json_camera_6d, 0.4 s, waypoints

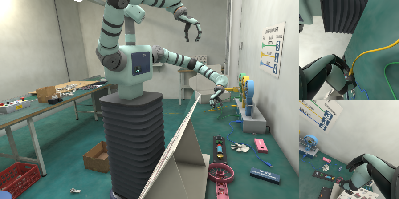R 201 -284 859, 6 96 27, 74 13 -66, 35, tips 12 15 104, 18 63 106, 4 63 105. L 429 55 1146, 23 90 -38, 96 -14 26, 3, tips 14 -28 91, 15 -48 92, 6 -38 53. Base. Camera 485, -7 -96 -27
{"right": {"position": [0.201, -0.284, 0.859], "rotation": [0.666, -0.240, 0.706, 0.743, 0.132, -0.656], "gripper": 0.035, "thumb": [0.012, 0.015, 0.104], "index": [0.018, 0.063, 0.106], "middle": [0.004, 0.063, 0.105]}, "left": {"position": [0.429, 0.055, 1.146], "rotation": [-0.181, 0.424, 0.888, 0.955, -0.138, 0.261], "gripper": 0.003, "thumb": [0.014, -0.028, 0.091], "index": [0.015, -0.048, 0.092], "middle": [0.006, -0.038, 0.053]}, "base": [0.000, 0.000, 0.000]}

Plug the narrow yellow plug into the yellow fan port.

{"right": {"position": [0.201, -0.284, 0.859], "rotation": [0.666, -0.241, 0.706, 0.743, 0.132, -0.657], "gripper": 0.035, "thumb": [0.012, 0.015, 0.104], "index": [0.018, 0.062, 0.106], "middle": [0.004, 0.063, 0.105]}, "left": {"position": [0.507, 0.038, 1.170], "rotation": [-0.508, 0.444, 0.739, 0.730, -0.235, 0.642], "gripper": 0.000, "thumb": [0.017, -0.046, 0.079], "index": [0.020, -0.031, 0.080], "middle": [0.006, -0.038, 0.053]}, "base": [0.000, 0.000, 0.000]}
